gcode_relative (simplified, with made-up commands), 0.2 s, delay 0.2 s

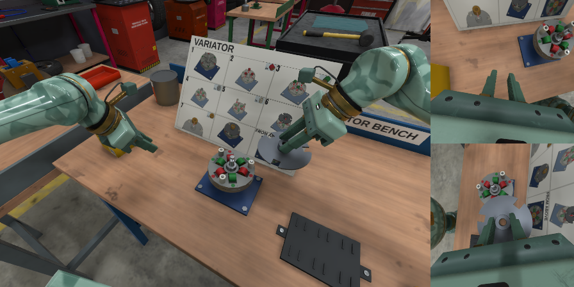R 463 -72 203, -2 51 -86, 100 0 -2, 31. L 420 270 158, 39 -32 -86, -64 -77 -1, 24. Base. Camera 121 19 518, 68 16 -72, 23 -97 0

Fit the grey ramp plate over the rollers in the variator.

T1 G91 G1 X-1.1 Y3.1 Z-6.4 A0.3 B0.0 C0.3 S21.3
T2 G91 G1 X0.0 Y0.0 Z0.0 A0.0 B0.0 C0.0 S24.7
